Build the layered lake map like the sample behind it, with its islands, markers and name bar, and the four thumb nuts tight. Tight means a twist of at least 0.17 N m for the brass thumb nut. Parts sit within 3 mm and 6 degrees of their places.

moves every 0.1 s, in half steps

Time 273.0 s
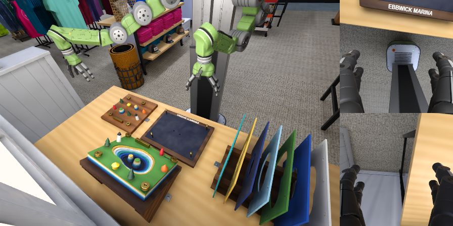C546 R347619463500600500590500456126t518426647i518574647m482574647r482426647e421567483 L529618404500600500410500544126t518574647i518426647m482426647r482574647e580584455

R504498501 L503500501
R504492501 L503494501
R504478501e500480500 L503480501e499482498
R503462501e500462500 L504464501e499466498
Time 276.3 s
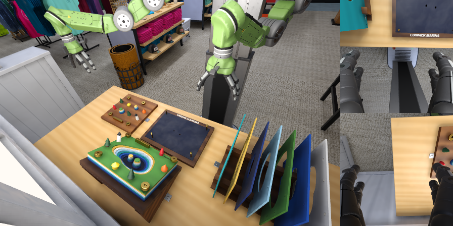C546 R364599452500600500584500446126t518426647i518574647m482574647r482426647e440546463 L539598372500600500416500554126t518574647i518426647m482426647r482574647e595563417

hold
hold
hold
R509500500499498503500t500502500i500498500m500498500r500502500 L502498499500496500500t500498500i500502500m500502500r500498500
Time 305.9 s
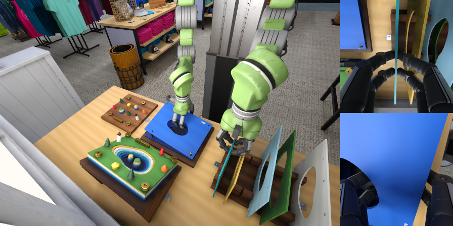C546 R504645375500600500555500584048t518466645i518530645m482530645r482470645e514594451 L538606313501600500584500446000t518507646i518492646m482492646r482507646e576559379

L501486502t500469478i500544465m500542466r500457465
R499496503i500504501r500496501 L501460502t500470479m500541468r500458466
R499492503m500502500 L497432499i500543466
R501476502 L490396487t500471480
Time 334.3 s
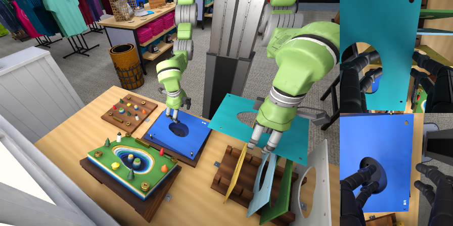C546 R502630375511598518558479578071t518457646i518543647m482543646r482457646e510582438 L557597312499600501447500415054t518534646i518464646m482468646r482534646e585549382

R527500488501502497500 L510498498
R508498499
R501498502
hold
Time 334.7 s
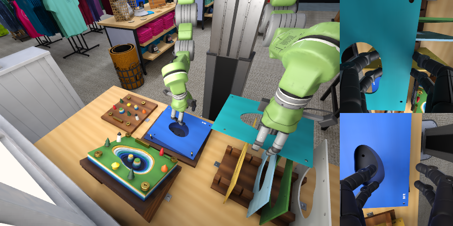C546 R505630373512597519559477578071t518457646i518543647m482543646r482457646e511582436 L559597311500600500447500415054t518534646i518464646m482468646r482534646e586549382

hold
hold
hold
R499498503 L500498504
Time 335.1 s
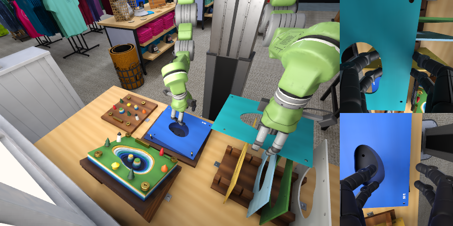C546 R505630373513597519559478578071t518457646i518543647m482543646r482457646e511582436 L559597311500600500447500415054t518534646i518464646m482468646r482534646e586549382

R497498503 L498496505
L498496505
hold
R499498503
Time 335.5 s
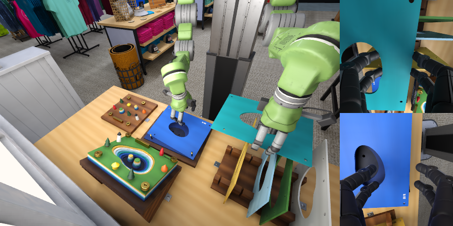C546 R505630373513597519559478578071t518457646i518543647m482543646r482457646e511582436 L558597311500600500447500415054t518534646i518464646m482468646r482534646e586549382

hold
R501500502t500499500i500501500m500501500r500499500
R502504504
R501510506
R502516505
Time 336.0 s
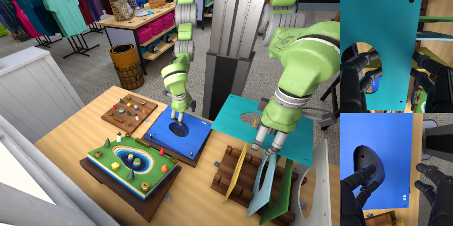C546 R505632373513597519559478578072t518456646i518544647m482544646r482456646e511582436 L558597311500600500447500415054t518534646i518464646m482468646r482534646e586549382

R502520505497500499500
R503520507
R501518508
R501518506
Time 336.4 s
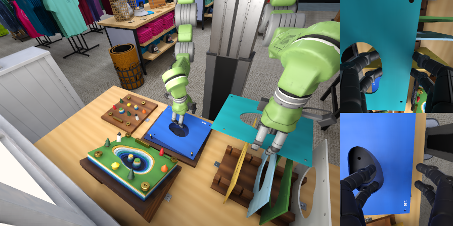C546 R506636374513598518558478578072t518456646i518544647m482544646r482456646e511585438 L558597311500600500447500415054t518534646i518464646m482468646r482534646e586549382

R502516505
R503516507
R502512505
hold
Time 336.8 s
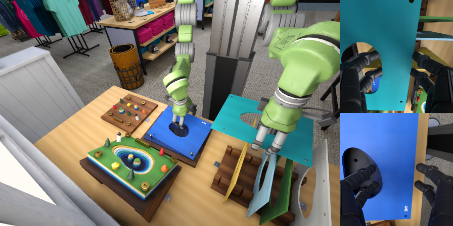C546 R506640374513598518558478578072t518456646i518544647m482544646r482456646e511586439 L558597311500600500447500415054t518534646i518464646m482468646r482534646e586549382

hold
R500500504
hold
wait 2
R501496502
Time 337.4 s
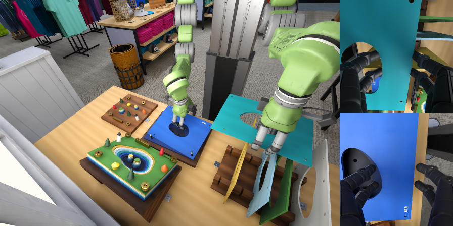C546 R506640374513598518559478578072t518456646i518544647m482544646r482456646e511586439 L558597311500600500447500415054t518534646i518464646m482468646r482534646e586549382

R503494501498498501500
R504494500
R505496502497498503500
hold
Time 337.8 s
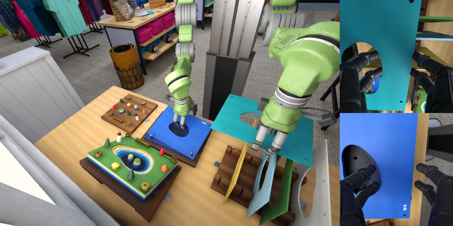C546 R507639374511598516558480579072t518456646i518544647m482544646r482456646e512586440 L558597311500600500447500415054t518534646i518464646m482468646r482534646e586549382

R499498503
hold
R499498503t500506500i500494500m500494500r500506500
Rt500512500i500489500m500488500r500511500
Rt500512500i500488500r500512500
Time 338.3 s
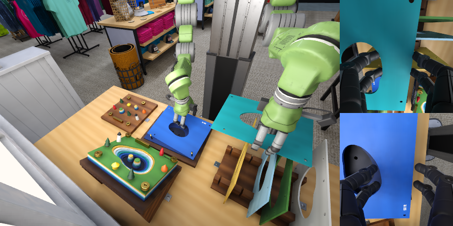C546 R507639374511598516558480579062t518461646i518539647m482539646r482461646e512586440 L558597311500600500447500415054t518534646i518464646m482468646r482534646e586549382

Rt500505500i500492499m500491499r500509499
Rt500512498i500480496m500480496r500520496
Rt500521495i500468491m500467491r500532491
Rt500523494i500467490m500466490r500533490
Rm500468490
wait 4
R501496502498500501500
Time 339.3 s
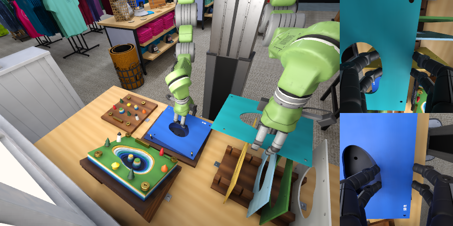C546 R507639374511598516558480579055t518464646i518536646m482536646r482464646e512586440 L558597311500600500447500415054t518534646i518464646m482468646r482534646e586549382

R502494504495500502500
R502494504493498503500
R502494505493498503500
R502494505494500505500
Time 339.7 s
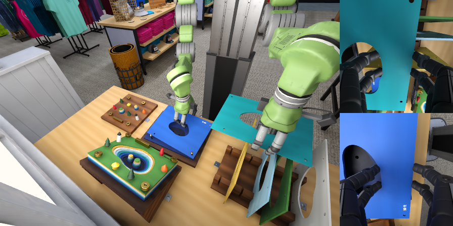C546 R507638374509599512558485580055t518464646i518536646m482536646r482464646e513587442 L558597311500600500447500415054t518534646i518464646m482468646r482534646e586549382

R502494504494500505500
R502496504494500505500
R502494504493500503500
R502494504493500503500
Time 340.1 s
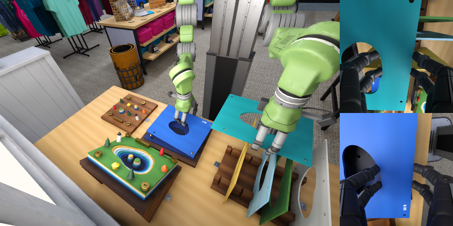C546 R508637375505600508559491580055t518464646i518536646m482536646r482464646e514588445 L558597311500600500447500415054t518534646i518464646m482468646r482534646e586549382

R502494504494498505500
R500494504494498505500
R500494504493500503500
R502496504493500503500
